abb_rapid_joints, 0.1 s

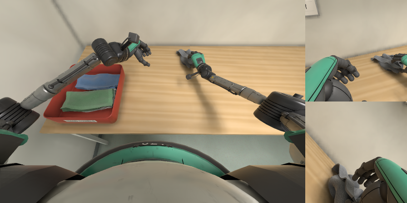R joints 51 39 -72 57 -79 -18 139, 707 -273 859, 70 -1 -71, 69 26 67, 40, tips 15 19 124, 21 74 125, 4 75 125, -12 75 122, -27 77 109. L joints 45 44 -52 117 33 -50 72, 518 22 1028, 17 -59 -79, -97 2 -22, 50, tips 15 -14 124, 21 -79 125, 4 -79 126, -13 -80 121, -28 -82 109. Torso joints 316. Base. Head 0 57. Camera 93 0 1355, 49 0 -87, 0 -100 0
T_ROB_R: MoveAbsJ [51.4,38.5,-72.4,57.4,-79.5,-18.5,138.9], vmax, fine, tool0;
T_ROB_R: g_MoveTo 40.2;
T_ROB_R: Set_thumb [15.2,19.0,124.1];
T_ROB_R: Set_index [21.3,73.8,125.4];
T_ROB_R: Set_middle [4.1,74.6,125.0];
T_ROB_R: Set_ring [-12.4,74.8,121.7];
T_ROB_R: Set_little [-27.4,77.1,109.4];
T_ROB_L: MoveAbsJ [45.3,44.0,-51.7,116.9,33.4,-50.1,72.0], vmax, fine, tool0;
T_ROB_L: g_MoveTo 50.2;
T_ROB_L: Set_thumb [15.2,-14.1,124.0];
T_ROB_L: Set_index [21.1,-79.3,125.3];
T_ROB_L: Set_middle [4.3,-79.2,125.6];
T_ROB_L: Set_ring [-12.7,-80.1,121.5];
T_ROB_L: Set_little [-27.6,-82.4,109.2];
Set_torso [316.1];
Set_base [0.0,0.0,0.0];
Set_head [0.0,57.2];

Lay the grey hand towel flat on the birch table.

T_ROB_R: MoveAbsJ [51.7,38.1,-72.6,56.3,-80.8,-18.4,140.3], vmax, fine, tool0;
T_ROB_R: Set_thumb [15.3,18.7,124.1];
T_ROB_R: Set_index [21.3,73.5,125.4];
T_ROB_R: Set_middle [4.1,74.9,125.0];
T_ROB_R: Set_ring [-12.5,74.5,121.7];
T_ROB_R: Set_little [-27.3,76.9,109.4];
T_ROB_L: g_MoveTo 50.6;
T_ROB_L: Set_thumb [15.2,-13.8,124.1];
T_ROB_L: Set_index [20.6,-79.3,125.3];
T_ROB_L: Set_middle [4.3,-79.0,125.6];
T_ROB_L: Set_ring [-12.8,-80.8,121.4];
T_ROB_L: Set_little [-27.6,-82.6,109.1];
Set_base [-0.2,0.0,0.0];
